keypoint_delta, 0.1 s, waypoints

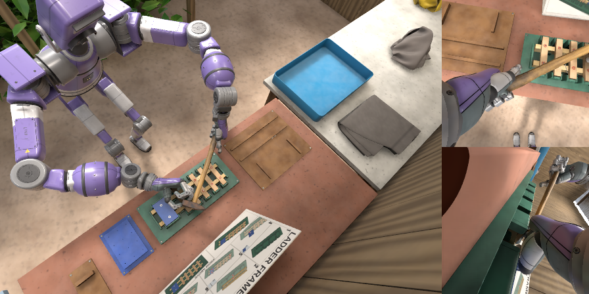R -55 916 195, 58 15 -80, 81 -5 58, 7, tips 18 31 106, 18 63 108, 7 44 73, -10 40 65. L 8 920 465, -69 72 -11, -72 -65 27, 0, tips 65 -96 78, 22 -38 63, 6 -41 52, -12 -40 47. Base. Camera 1770, 7 90 42, 100 -8 0

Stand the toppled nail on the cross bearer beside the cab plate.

R496499505497500497505500502t500500500i500500500m500500500r500500500 L501500502498498497497498496t500501501i500499496m499497500r499499500 B500500500
